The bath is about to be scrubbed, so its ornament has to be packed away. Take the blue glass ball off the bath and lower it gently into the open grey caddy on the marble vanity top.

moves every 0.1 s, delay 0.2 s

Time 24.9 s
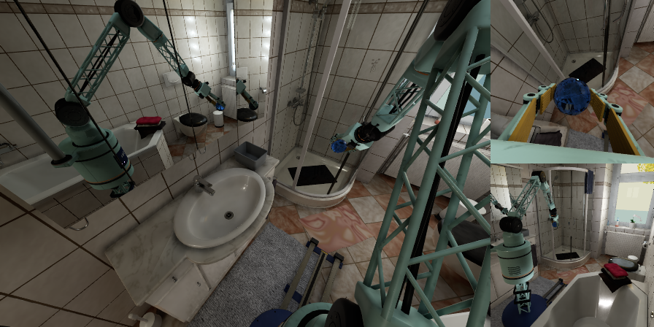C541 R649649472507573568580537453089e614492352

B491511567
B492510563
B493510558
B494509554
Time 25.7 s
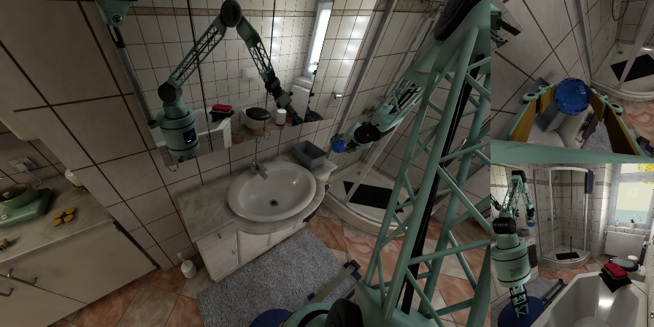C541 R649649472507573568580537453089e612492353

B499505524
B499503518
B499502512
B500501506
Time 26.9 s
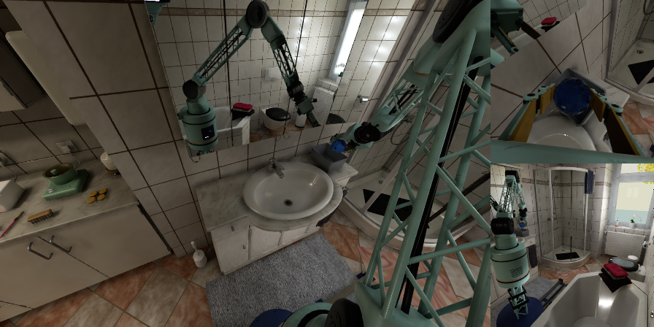C541 R649651475507573568580536452089e610494356

R496522529499503496500
R495526527499503496500
R495527521499502497500
R496528516
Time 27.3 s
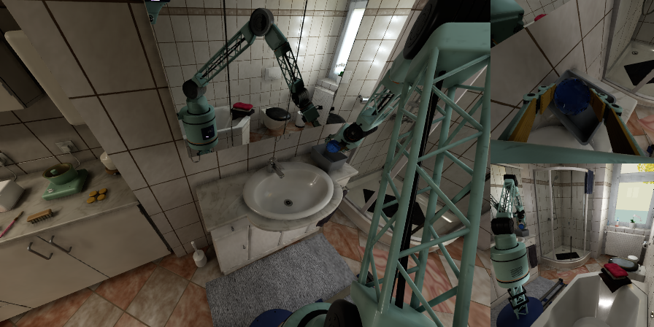C541 R648661487514575565580530448089e606504367

R497527510
R498526506500500500500
R500524503
R501522501
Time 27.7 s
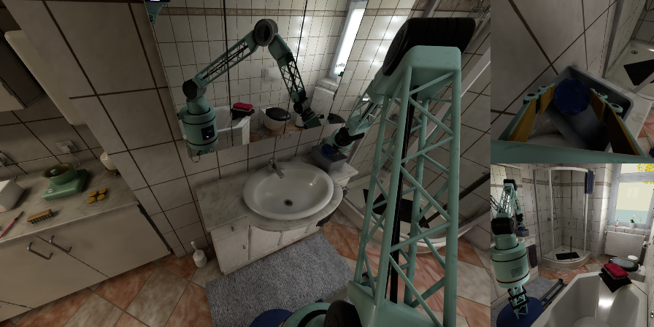C541 R646672492515575564580529447088e606512373

R502519500
R502516500
R501513500500500499500
R500511500
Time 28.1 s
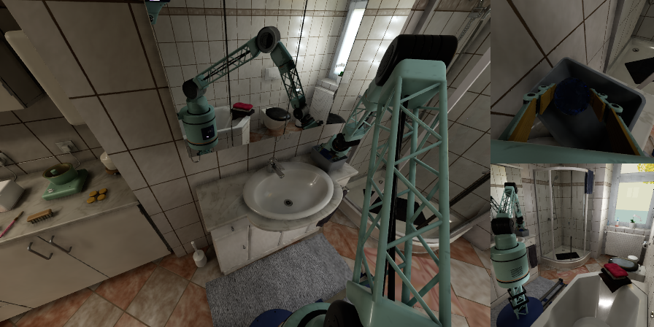C541 R647682493515575564580529447088e607520377

R500508500
R500505500
hold
hold
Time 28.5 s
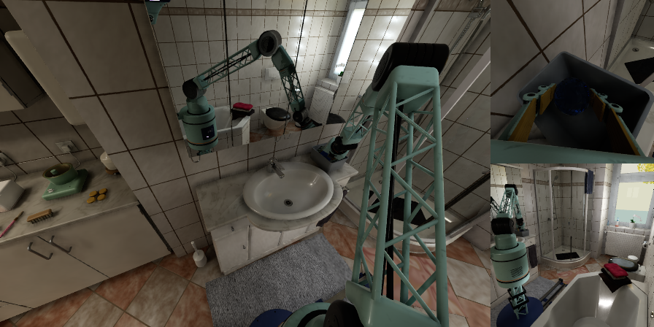C541 R647686493516575564580528447089e608524380

R500503500500501501510
hold
hold
hold
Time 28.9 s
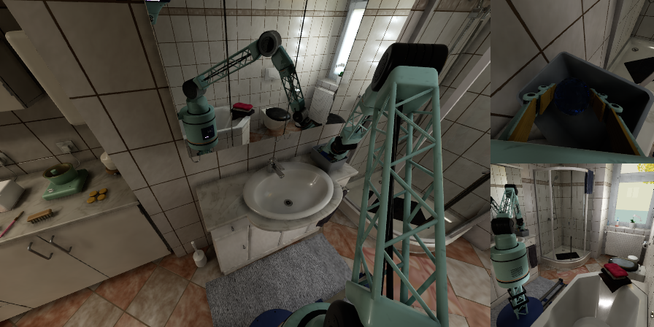C541 R647686494516575564580528447089e608524380

hold
hold
R500497499
R499491499
R499482499500499500500
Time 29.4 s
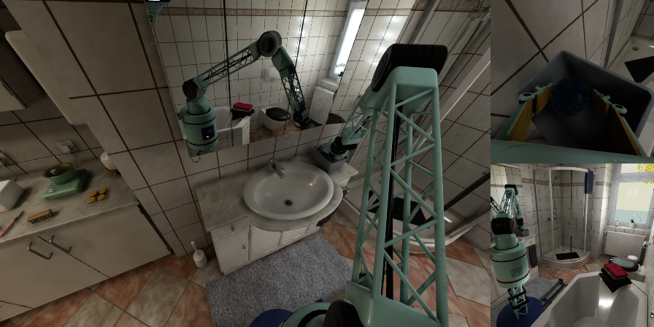C541 R647687494516575564580528447099e608525380

R498475499
R498469498
R498463497
R498460490499500500536
